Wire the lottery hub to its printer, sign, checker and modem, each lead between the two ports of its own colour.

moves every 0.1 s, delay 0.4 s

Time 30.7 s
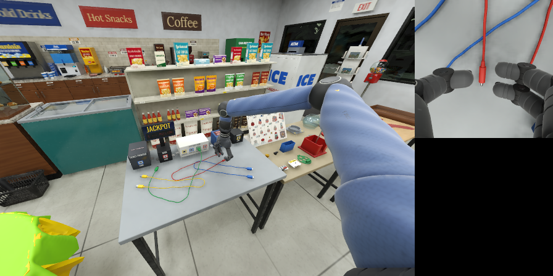C533 R525661433500600499441501581026t500475659i515524660m485524660e606534374 E486533

hold
R499503499501499500500
R499507498501498500500
R499508498
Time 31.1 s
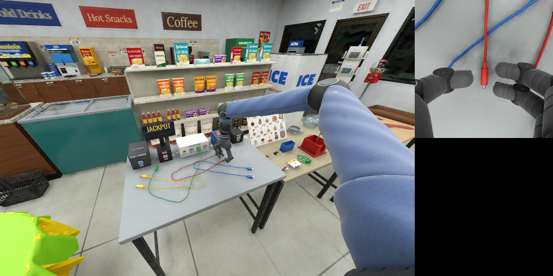C533 R525663433501600498442502582026t500475659i515524660m485524660e605536374 E486533

R498507499501499500500
R498505499
R499503499
hold
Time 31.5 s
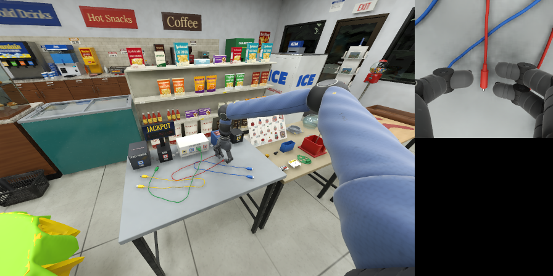C533 R525666433501600499441501581026t500475659i515524660m485524660e605537374 E486533

hold
hold
hold
hold
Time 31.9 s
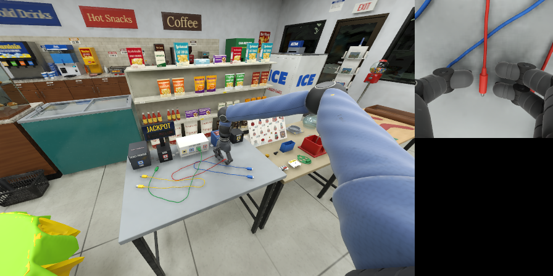C533 R525668433501600500440500580026t500475659i515524660m485524660e605539375 E486533

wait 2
R500499498
R500501498
R500503499
R499503499
R499502499
R499502499
R500498499
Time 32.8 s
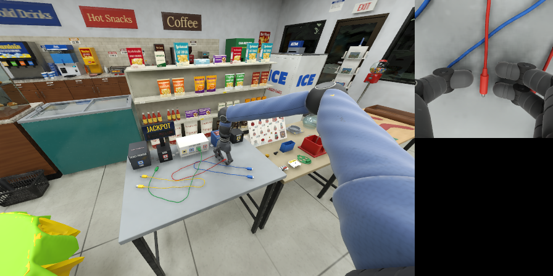C533 R525669433501600500440500580026t500475659i515524660m485524660e605539375 E486533

hold
hold
hold
hold
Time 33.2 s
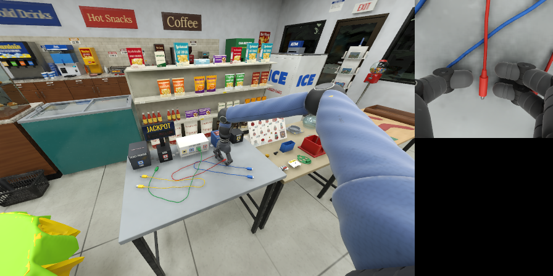C533 R525670433501600500440500580026t500475659i515523660m485523660e605540375 E486533

hold
R499499498
R499500498
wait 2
Rt500504500i500495500m500495500
hold
Rt500504500
Rt500503500i500496500m500495500
Rt500503500i500496500
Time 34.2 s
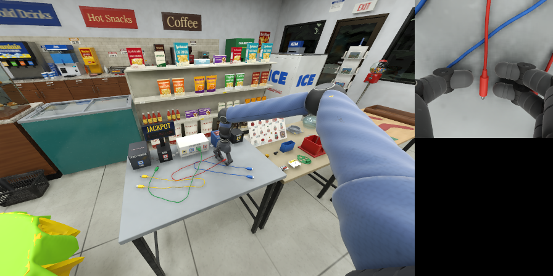C533 R525670433501600500440500580025t500475659i515523660m485523660e605540375 E486533

Rt500503500i500496500m500496500
Rt500504500i500496500m500496500
Rt500504500i500496500m500496500
Rt500504500i500496500m500496500
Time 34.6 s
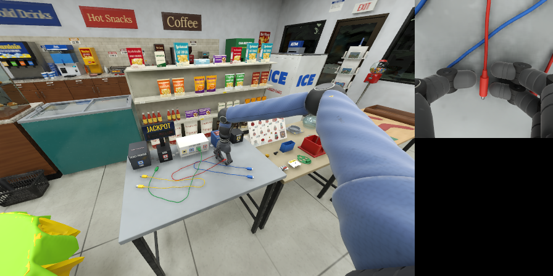C533 R525670433501600500440500580015t500480658i515518660m485517660e605540375 E486533

Rt500499500i500496500m500501500
Ri500496500
Rt500500499i500501500m500499500
Rt500510495i500494497m500492497
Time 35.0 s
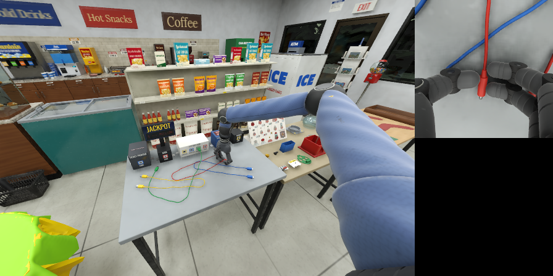C533 R525670433501600500440500580006t500484658i515512660m485513660e605540375 E486533

Rt500519489i500487492m500484492
Rt500524484i500481488m500480488
Rt500523484i500481488m500480488
Ri500481488
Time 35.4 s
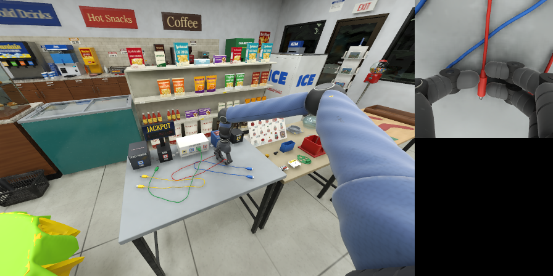C533 R525670433501600500440500580005t500484658i515511659m485513659e605540375 E486533

Rt500523484i500481488m500480488
Rt500521486i500482490m500482490
Rt500519488i500484491m500483491
Rt500521486i500482490m500481490
R500497499t500523484i500480488m500479488
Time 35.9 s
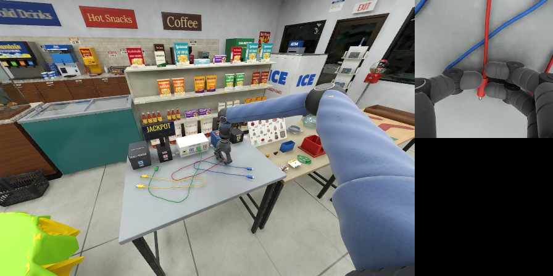C533 R525670433501600500440500580001t500487657i515510659m485511659e605540375 E486533

R500494499t500523483m500479487
R499486499t500523484m500480488
R499476499t500520486i500483490m500482490
R497467498503497501500t500518488i500485491m500484491
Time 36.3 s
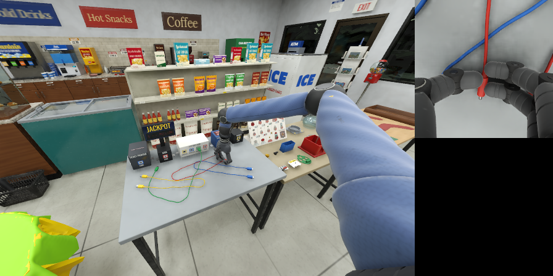C533 R525670433501600500440500580001t500487658i515509659m485511660e605540375 E486533

R494459496508492501500e512478491
R487459492513489501500i500485491e514476489
R475464488516487501500
R465476484517485501500
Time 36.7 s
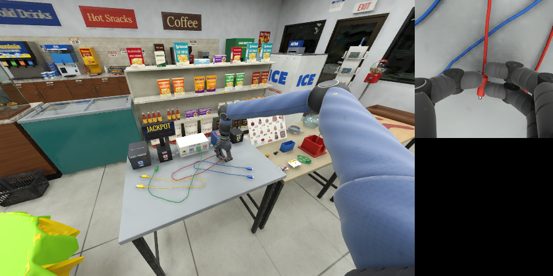C533 R525661433500600502439499579001t500487658i515509660m485511660e608536373 E486533

R459488483516484501500
R457497482515484501500t500520486i500483490m500482490e492500504
R455500480515483500500t500523484i500481488m500480488e488500506
R455500480513481499500t500525482i500479487m500478487e483502508
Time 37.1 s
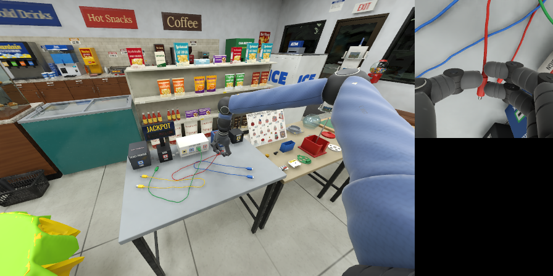C533 R515647430496597524425481564001t500487658i515509660m485511660e612527370 E486533

R454500480511481498500t500523484i500481488m500480488e478503510
R452499480508480497500t500525481i500479486m500478486e473502511
R451499480505479496500t500524482i500480487m500478487e469501511
R452499481501480494500t500521485i500482489m500481489e466496510
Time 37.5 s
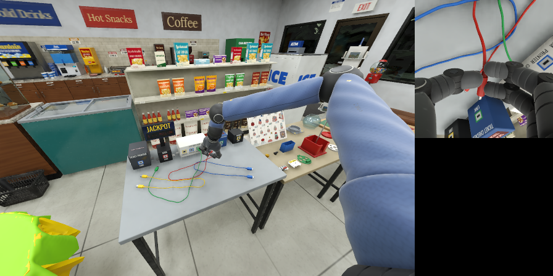C533 R499646423489591540413471541001t500487659i515509660m485511660e607526372 E486533

R451499482498480493500t500518487i500484490m500483490e460494510
R452499483495481492500e456494509
R454498483492481490500t500519487e452494508
R455498484490482490500e448496507
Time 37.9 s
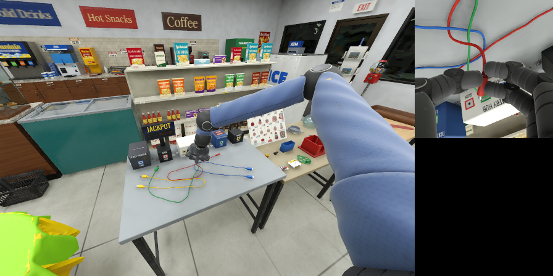C533 R478647415481587545404474510000t500487659i515509660m485511660e595525376 E486533

R455499485488484489500t500520486m500482489e444495505
R455503490487485489500e439501504
R455508498487485489500e433507502
R461515510487486490500t500522484i500481488m500480488e433512500
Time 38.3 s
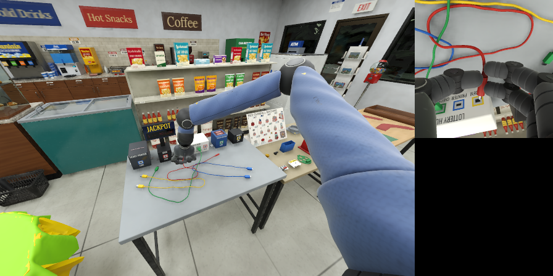C533 R456647407483594529403488481001t500487659i515509660m485511661e568521381 E486533

R472521522489488491500t500524482i500480487m500478487
R481522529492491494500t500525481i500479486m500477486
R487516528497496497500
R491509522
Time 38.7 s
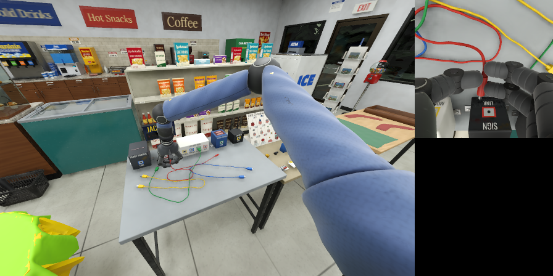C533 R439650405493599510407497463000t500487659i515509660m485511661e547521382 E486533

R494502515
R496499508t500524482m500478487
Rt500521485i500482489m500481489
Rt500519487i500484490m500483490
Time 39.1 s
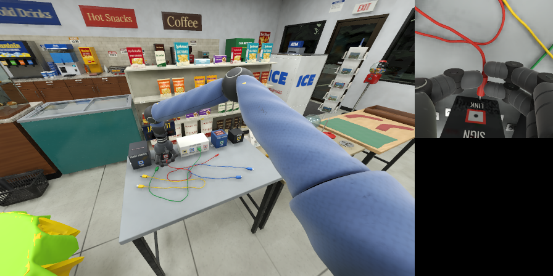C533 R432658416501600498412500453000t500487659i515509660m485511661e526528380 E486533

hold
R499499499
R499499500
R499498502499499500500
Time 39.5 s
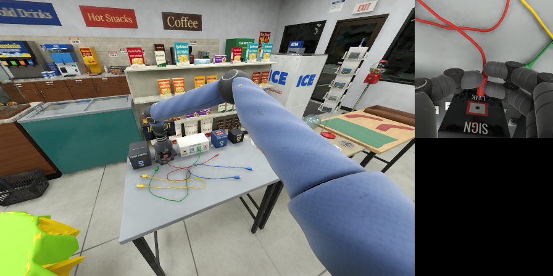C533 R431659420501600499412500453000t500487659i515509661m485511661e523530380 E486533

R498498504
R497498506
R497499505
R498499503
R498499503
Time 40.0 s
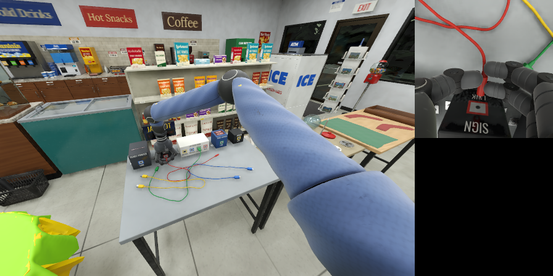C533 R431659421501600499412500453000t500487659i515509661m485511661e523530380 E486533

R497498503
R497498504
R497498504
R497498505t500520486i500483489m500482489
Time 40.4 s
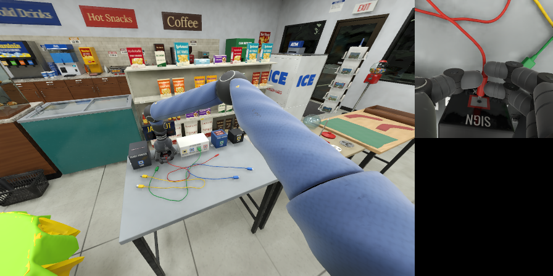C533 R430659423501600499412500452000t500487659i515509661m485511661e521531380 E486533

R497498506t500522484i500481488m500480488e490502498
R497498508500500500500t500525481i500479486m500478486
R496497509i500478485m500477485
R497498507t500526480
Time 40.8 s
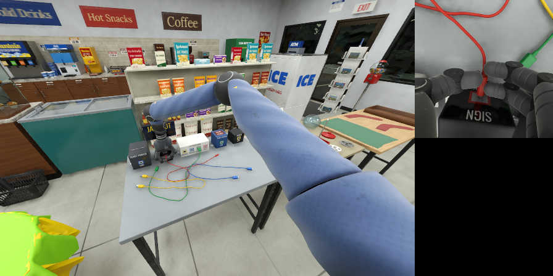C533 R429659425501600498412500452000t500487659i515509661m485511661e519531379 E486533

hold
R498498505
R499499501
R500499499
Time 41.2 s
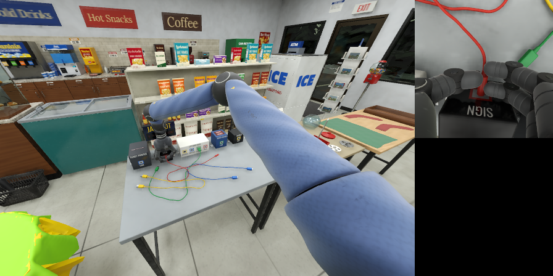C533 R428659427501600498412500452000t500487659i515509661m485511661e517532379 E486533

hold
hold
R500498498
R500498497
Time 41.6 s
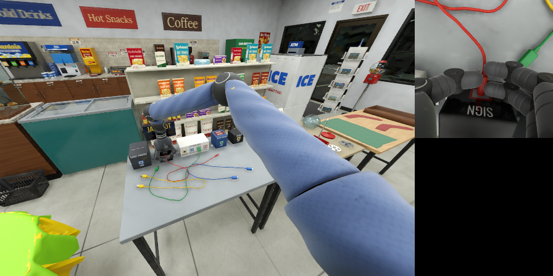C533 R428659427501600498412500452000t500487659i515509661m485511661e517532380 E486533

Rt500524481i500479486m500478486
hold
Rt500526480i500478485m500477485
hold
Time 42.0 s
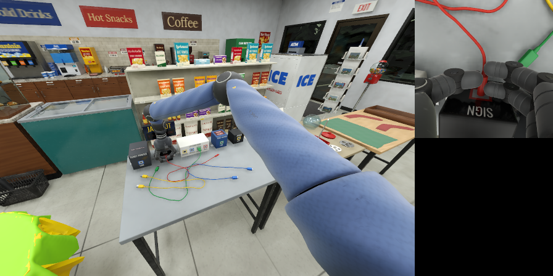C533 R429659426501600498412500452000t500487659i515509661m485511661e518531379 E486533

Rt500525481i500479486
R500499499t500517487i500487490m500485490
R499499500t500501496i500502496m500500496
Rt500490499i500513499m500511499
R499498499t500487500i500515500m500513500
R500495497t500487502m500513501
R501491496t500494501i500506501m500506501
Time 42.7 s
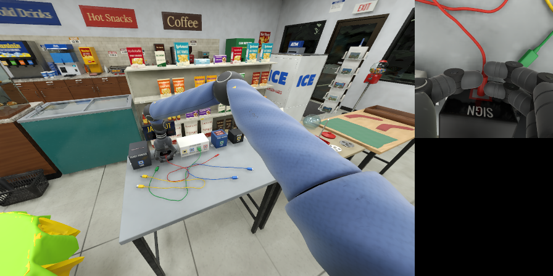C533 R429659426501600498412500452000t500487659i515509661m485511661e518531379 E486533

R503483494t500499500i500501500m500501500
R507476492501502500500
R517473493505506503500e533481503
R527474496509509506500t500501500
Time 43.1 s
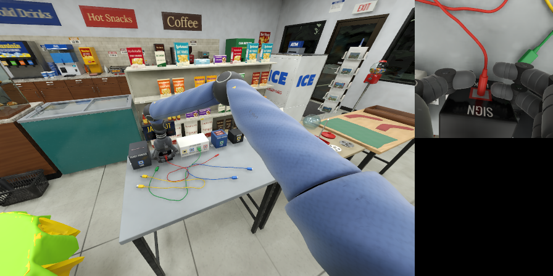C533 R429658426501600498412500452027t500474659i515523660m485524660e519530379 E486533

R536481501512512509500
R539490504514514511500
R538497506514515511500e567503502
R537499507513515511500e561505499
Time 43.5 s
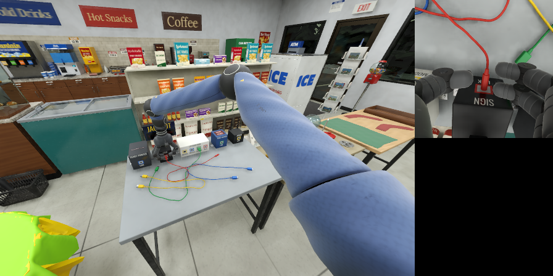C533 R433650424499600502410500456027t500474658i515524660m485524660e527524379 E486533

R537499508511516511500e556510498
R540500508510518511500e554514497
R542500509507519510500e550513495
R543500510504519509500e546514494
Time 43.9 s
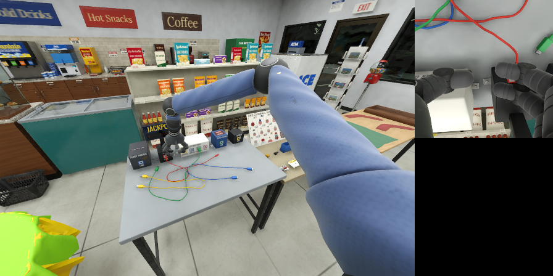C533 R448645427487596523404493474026t500475658i515524660m485524660e556521381 E486533

R543500511501519508500e540511493
R544500511497520506500e533509493
R542499512493520504500e525507494
R540499512490519502500e519505495
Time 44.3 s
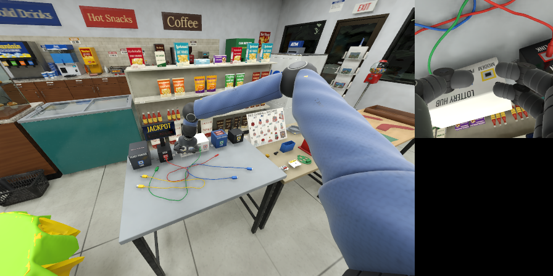C533 R465645431480589541402479498026t500475658i515524660m485524660e580524380 E486533

R540499512487519501500e514503496
R538500511485518500500
R535505511484516498500
R533512510483515497500
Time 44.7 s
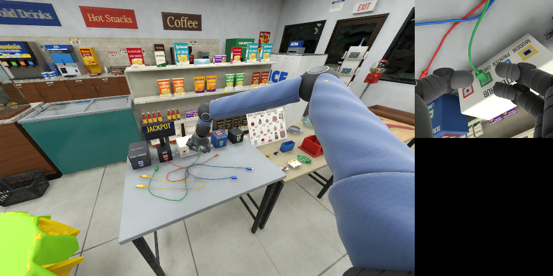C533 R484645437484589543408471527026t500475658i515524660m485524660e594527377 E486533

R527519509484514497500
R521524507485513497500e481515509
R514526503488510497500
R508522502491507498500
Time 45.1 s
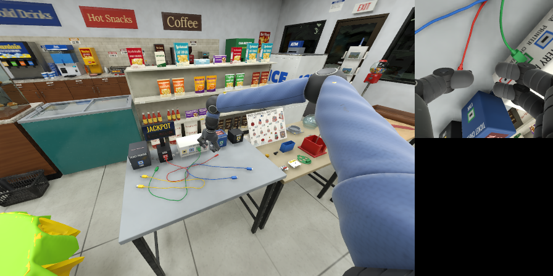C533 R501647442493596526420479556026t500475658i515524660m485524660e599529376 E486533

R505518500495504499500
R503511500
R502505499
hold
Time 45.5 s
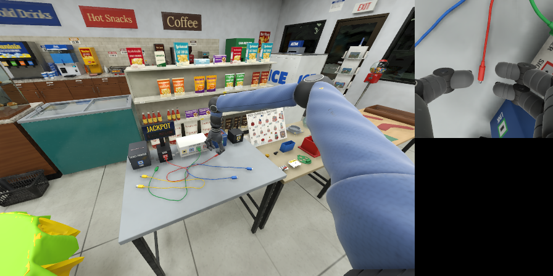C533 R511657445499600504432496573026t500475658i515524660m485524660e593534378 E486533

hold
hold
R498502500500501500500t500505500i500495500m500495500
R498505501501502500500
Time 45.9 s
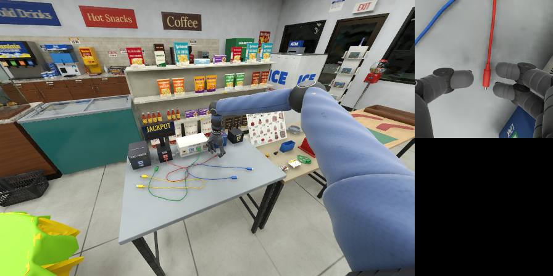C533 R513663445500600499434500575026t500475658i515524660m485524660e591539379 E486533

R498509502501502499500t500499500i500499500m500499500
R498511502t500505497i500496498m500496498
R498510501500501500500t500501500i500499500m500499500
R499507499t500504498i500495498m500495498
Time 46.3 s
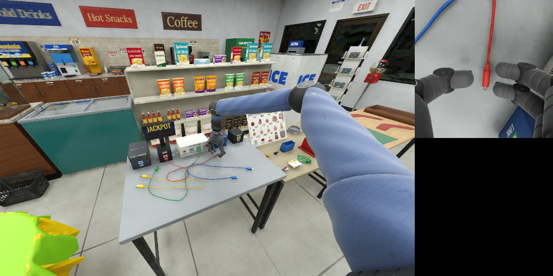C533 R513664445500600500435500576022t500477658i515522660m485522660e591540380 E486533

R500504499t500509495i500491496m500491496
R499502499t500502500i500499500m500498500
R499500499t500497503i500503502m500503502
Rt500494504m500506503
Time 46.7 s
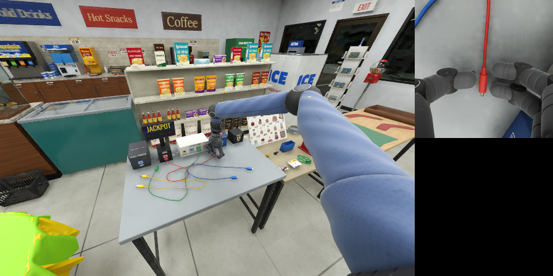C533 R512669446501600500436500577015t500481657i515518659m485519659e589542381 E486533

Rm500504502
Ri500503502m500503502
Rt500498501
hold
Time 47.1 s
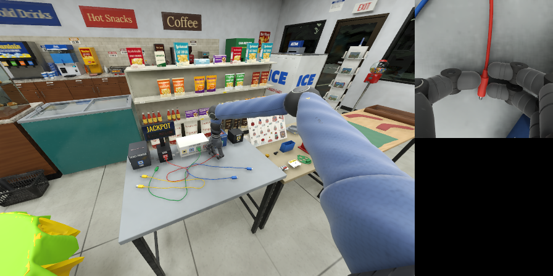C533 R512670447500600500437500577009t500483657i515515658m485515658e589544381 E486533

Rm500502501
Rt500505501i500496501m500496501
Rt500505500m500495500
Rt500505500i500495500
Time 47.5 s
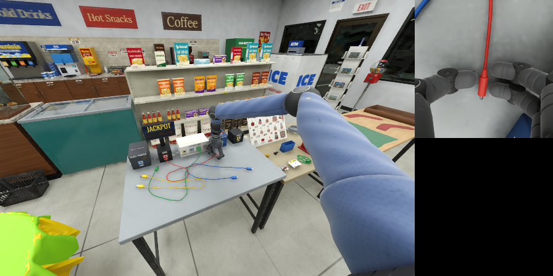C533 R512670447500600500437500577015t500480658i515518660m485518660e589544381 E486533

Rt500504500i500495500m500495500
Ri500495500m500495500
Rt500498500i500495500m500501500
Rt500505497i500495498m500495498
Rt500515491i500488493m500487493
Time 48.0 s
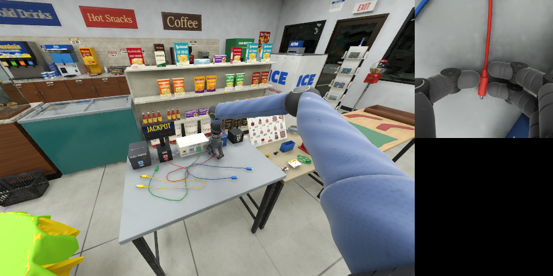C533 R512670447500600500437500577007t500484659i515514660m485514660e589544381 E486533

Rt500523484i500482488m500480488
Rt500524483i500480487m500479487
hold
hold
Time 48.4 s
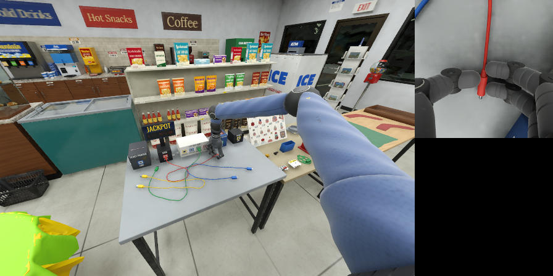C533 R512670447500600500437500577004t500485658i515511660m485513660e589544381 E486533

R500496498t500523483
R500491498e498495500
R499483499500496500500t500522484i500481488m500480488
R499476499500492501500t500520486i500484490m500482490
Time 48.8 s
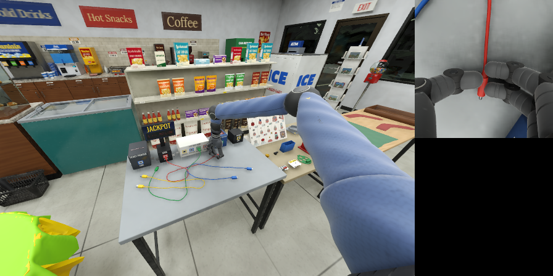C533 R512670447500600500437500577001t500487658i515510659m485511659e589544381 E486533

R499472498501486501500t500517489i500486492m500484492
R500470498501481502500
R499470496500479502500t500519487i500485491m500483490
R498471493500477502500t500521485i500482489m500481488e505481495
